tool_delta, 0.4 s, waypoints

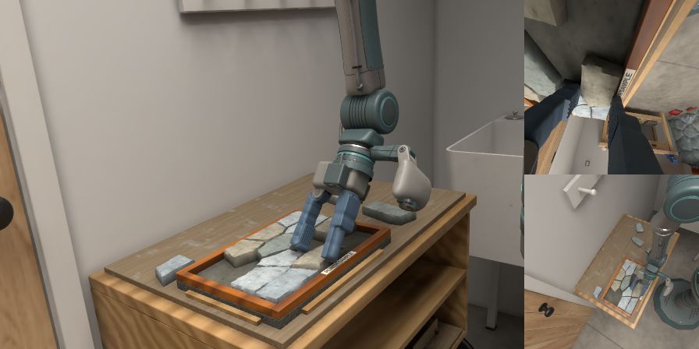R 73 335 705, -39 78 -48, 70 -8 -71, 49. Base. Camera 397, -3 27 96, 100 9 0

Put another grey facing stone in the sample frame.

R493501491500500500515 B500500500
